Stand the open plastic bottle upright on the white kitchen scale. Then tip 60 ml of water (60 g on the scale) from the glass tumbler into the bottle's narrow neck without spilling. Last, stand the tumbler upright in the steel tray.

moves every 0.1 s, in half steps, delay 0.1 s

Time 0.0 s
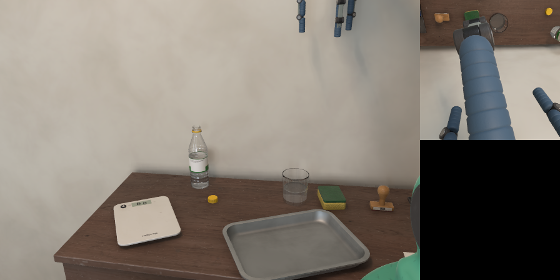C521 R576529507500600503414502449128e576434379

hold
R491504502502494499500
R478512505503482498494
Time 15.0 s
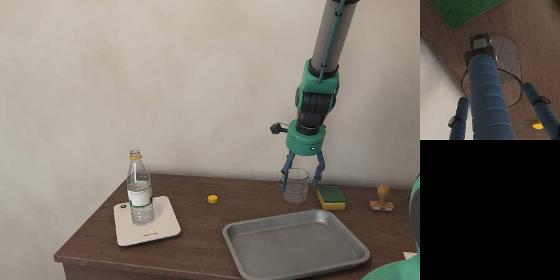C521 R559636510494594533518534408099e569462413

hold
hold
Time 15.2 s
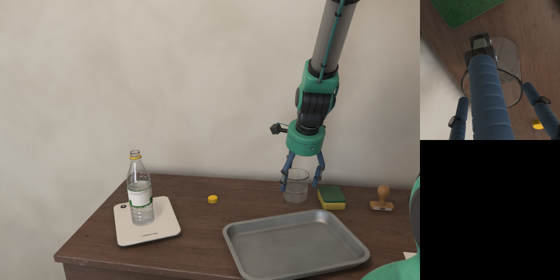C521 R559636510494594533518534408099e569462413

hold
hold
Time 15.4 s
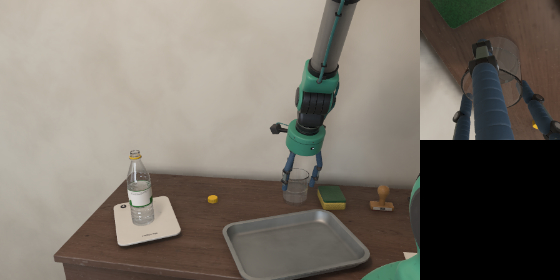C521 R559636510494594533518534408081e569462413

hold
hold
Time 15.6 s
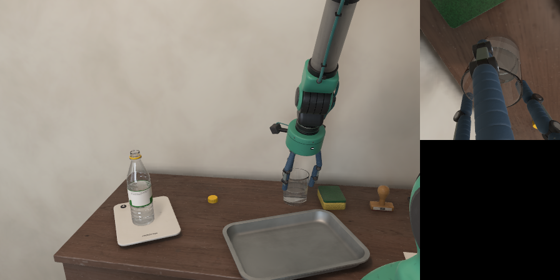C521 R559636510494594533518534408081e569462413

R500478500
R499454498
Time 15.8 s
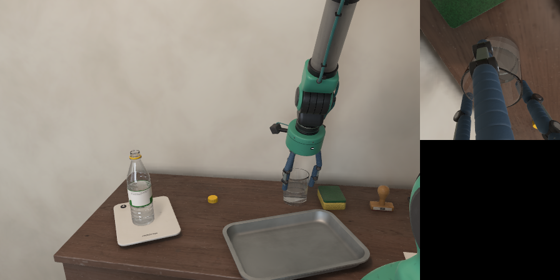C521 R559636510494594533518534408081e569462413

R494428499503496500500
R486416498504490502500
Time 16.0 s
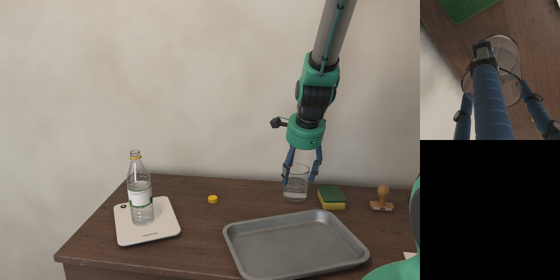C521 R558630510493594533518534408081e570459410

R470408498507482505500
R458406495511474507500
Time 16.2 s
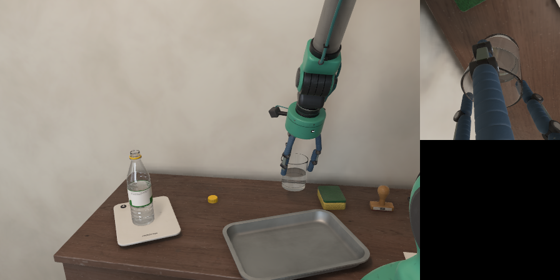C521 R556621510491593535522536409081e570455404

R451410493513470507500
R448410493515468509500
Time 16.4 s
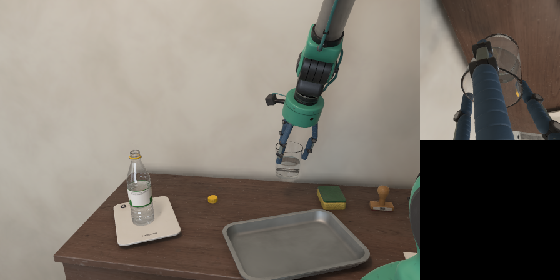C521 R551611509485591538531540414081e570451396

R447408494515466509500
R448408493513466510500
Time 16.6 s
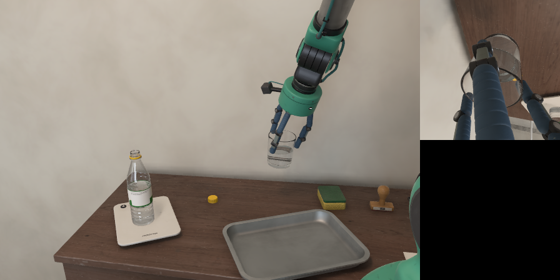C521 R545602508478589540539546421081e571449387

R450408491513468510500
R450408491515468509500
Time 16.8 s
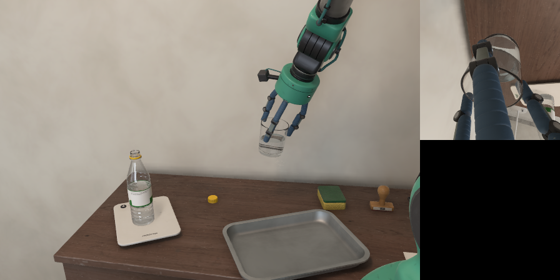C521 R540592507469586541547551428081e572448380

R447408494515468509500
R443414492513468510500
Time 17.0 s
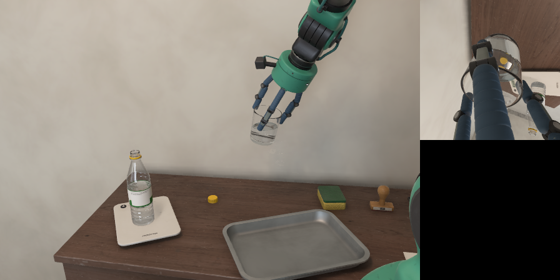C521 R534582506462583542554556437081e572447373

R429434490512470511500
R413454487511472514500
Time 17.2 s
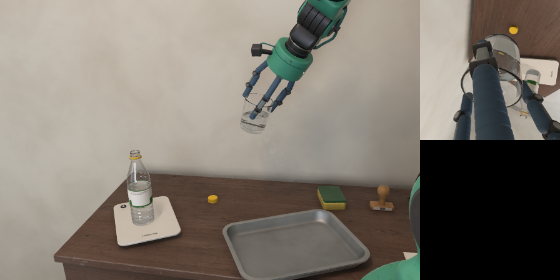C521 R527574505455579540559561447081e573446369

R401476484510474515500
R396486485507476515500
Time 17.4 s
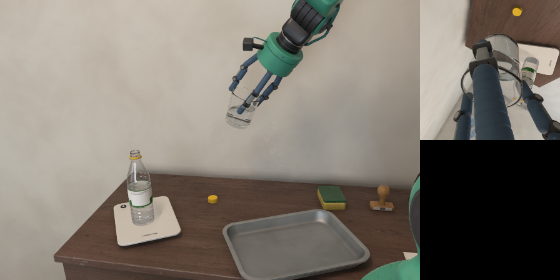C521 R517570504447576538561566455081e572447368

R395490484507476515500
R395490484507476515500
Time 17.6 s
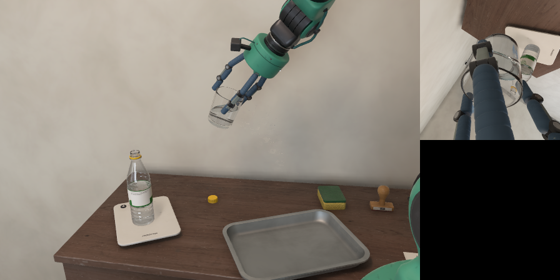C521 R506569502440572535561569462081e570449369

R397490482507478515500
R395492484507478515500
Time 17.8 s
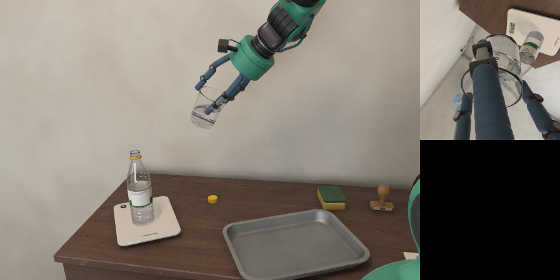C521 R494568500434568531561573469081e568451371

R395492484508478517500
R395492484506478518500
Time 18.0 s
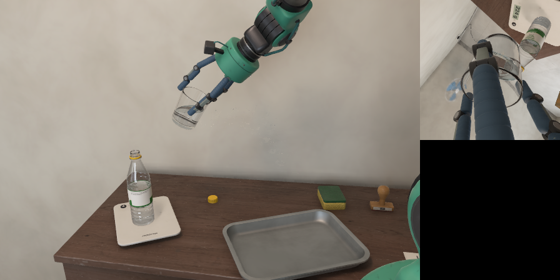C521 R482568498428564527559577476081e566453373

R397490482505478516500
R398494484507478515500
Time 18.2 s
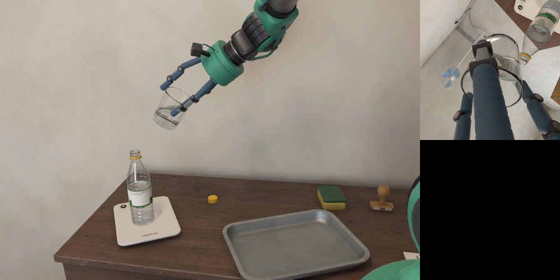C521 R471567497422559522556581482081e563455376

R400502480507480515500
R405514476505484516500
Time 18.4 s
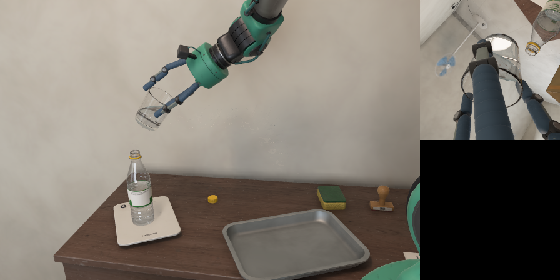C521 R460567495418555517554584489081e560458380

R422532473504490515500
R441548470503496513500
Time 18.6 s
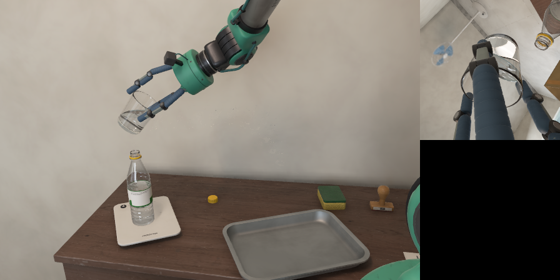C521 R450569492414550513550586493081e556462384

R451550470502498512500
R459544474502500512500
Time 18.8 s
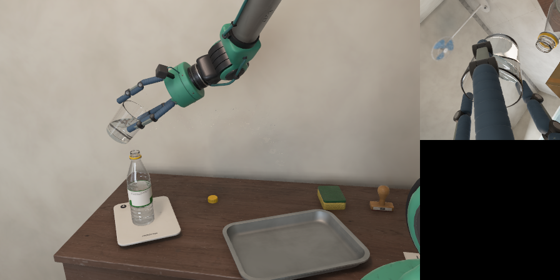C521 R444575489412546512546589494081e553466385

R465540479502500509500
R472534481501500507500
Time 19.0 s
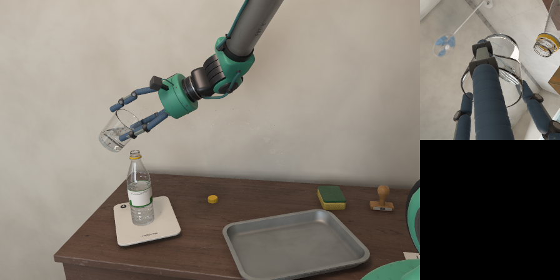C521 R439580486411543513543590495081e551469386

R479526486499500506500
R484518490501500504500
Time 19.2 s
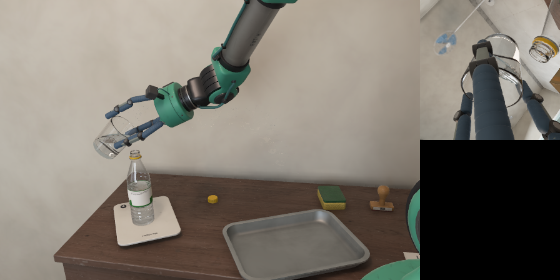C521 R436584484410541512541591495081e550472387

R492508493
Re502512496
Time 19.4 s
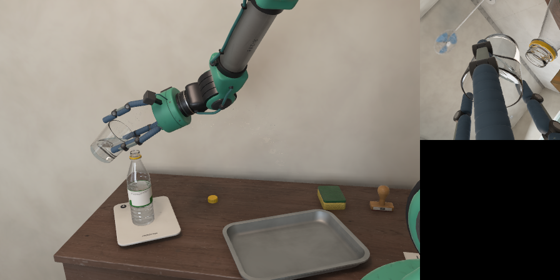C521 R435586483409540513540592495081e549474388

R502498499
hold
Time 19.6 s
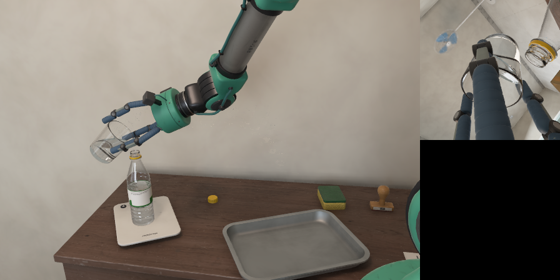C521 R435586483409540513540592495081e549474387

hold
hold
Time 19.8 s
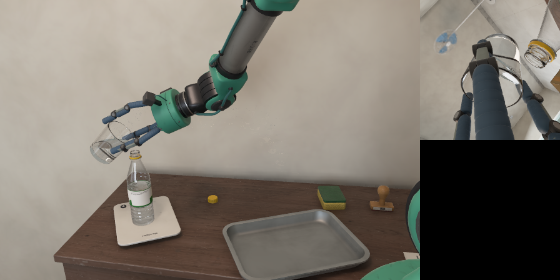C521 R435586483409540513540591495081e549475387

hold
R500498500500500503500
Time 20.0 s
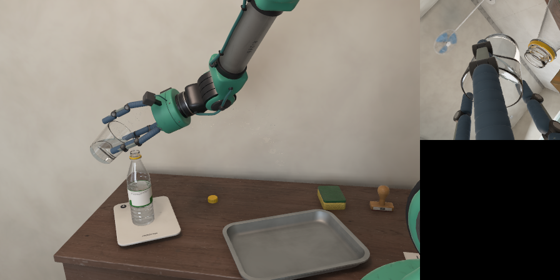C521 R434586483409540513540592495081e549475387

hold
hold
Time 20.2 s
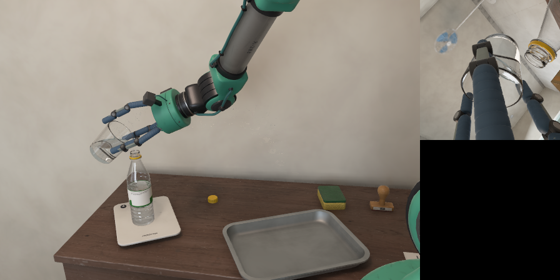C521 R434586483409540513539592495081e549475387

hold
hold
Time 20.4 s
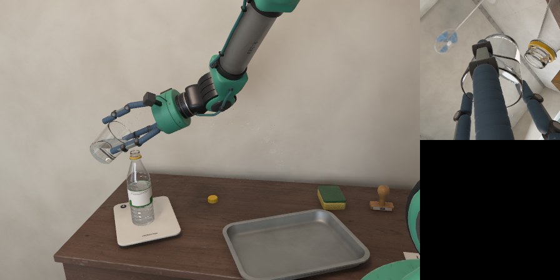C521 R434586483409540513539592495081e549475388

hold
hold
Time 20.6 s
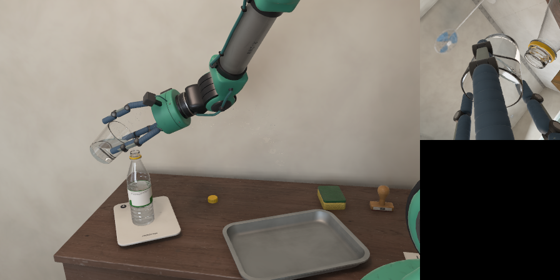C521 R434586483409540513539592495081e549475388

hold
hold
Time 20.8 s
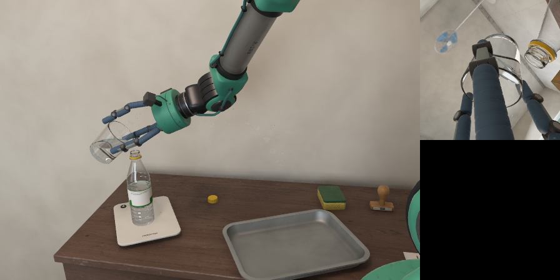C521 R434586483409540513539592495081e549475388

hold
hold
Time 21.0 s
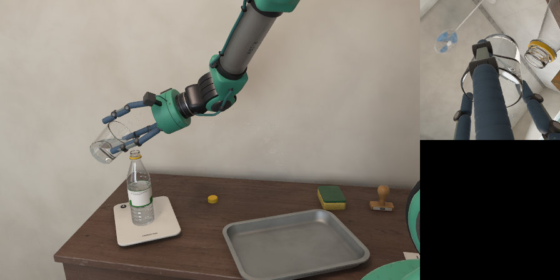C521 R434586483409540513539592495081e549475388

hold
R504504499502500512500
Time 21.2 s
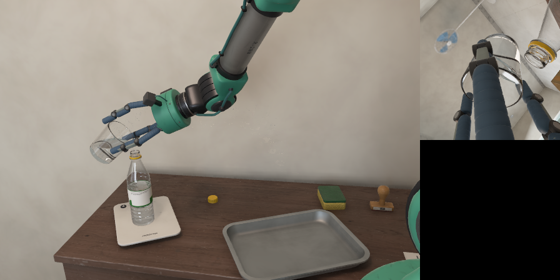C521 R434586483409540513539592495081e549475388

R507510499503500523500
R507510499505500532500
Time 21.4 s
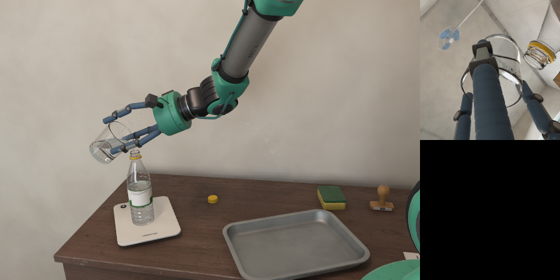C521 R435587483407535513534594496081e549476388

R504500499506500533500
R504496499503500523500
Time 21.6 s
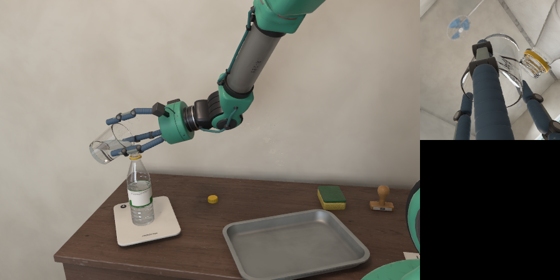C521 R435588483404523513523597498081e549481390

R503498500
R500496500501500504500
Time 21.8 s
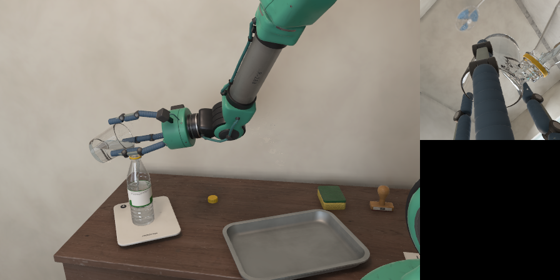C521 R436587483402516513516599498081e549485392

R500498500
R502498499501500504500
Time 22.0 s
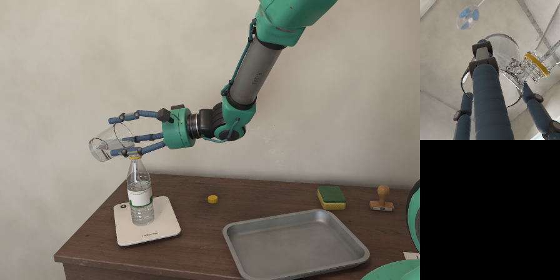C521 R436587483402515513515599499081e549486392

R502496499501500504500
R502498499501500504500
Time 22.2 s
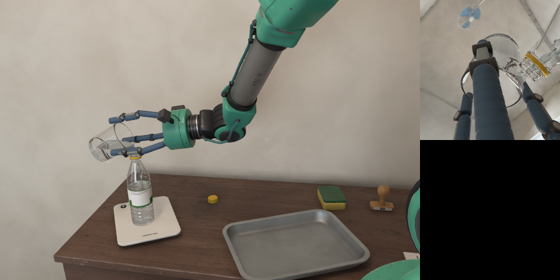C521 R436587483402514513514599499081e549486392

R502498499501500504500
R503498500499500506500
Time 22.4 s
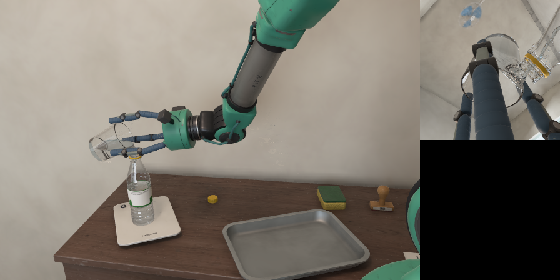C521 R436587483402513513513599499081e549487392

R503496500499500506500
R502496499501500504500
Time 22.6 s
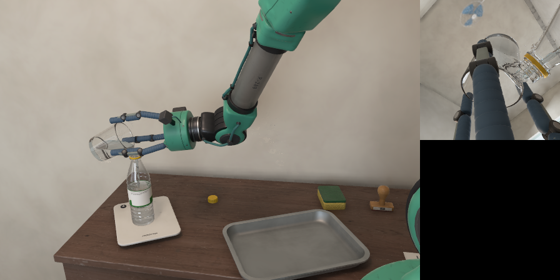C521 R436587483402511513511599499081e549487393

R500496500502500506500
R500496500
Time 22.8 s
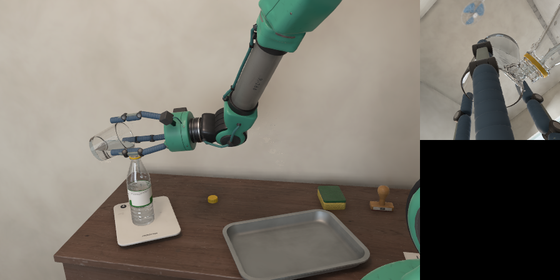C521 R436587483401510514510600500081e549488393

R503496500501500504500
R502494499501500504500
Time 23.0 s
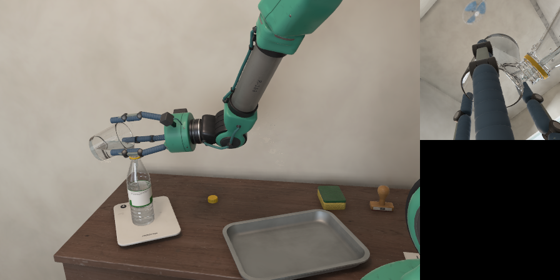C521 R436587483401508513508600500081e548489393

R500498500499500506500
R500498500501500507500
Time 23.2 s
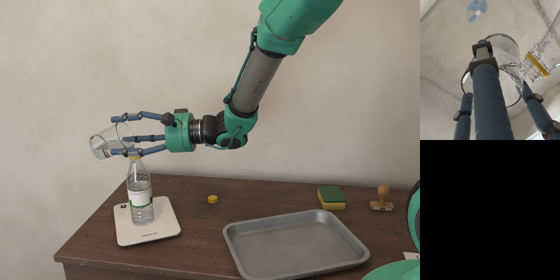C521 R436587483401507514507600500081e548489393

R503496500
R503498500501500504500
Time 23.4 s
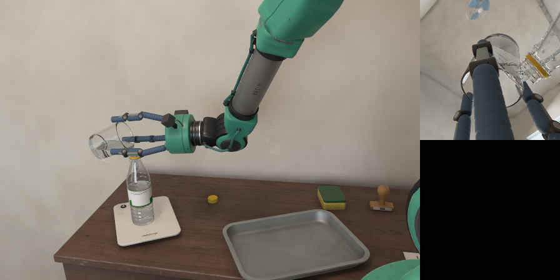C521 R436586483401505514505600500081e548490394

R502498499501500504500
R502498499499500506500
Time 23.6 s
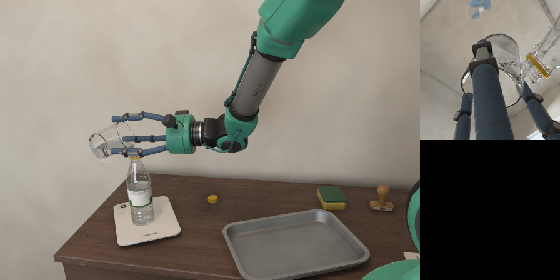C521 R437586483401504514504600500081e548490394

R502496499501500507500
hold
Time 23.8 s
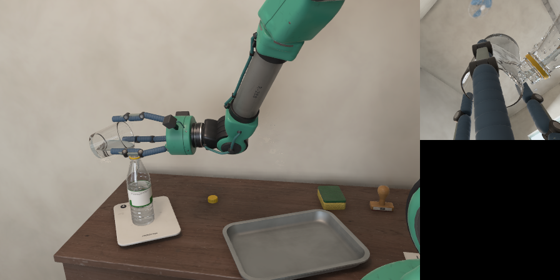C521 R437586483401502514502600500081e548491394

R500496500501500504500
R502494499501500504500
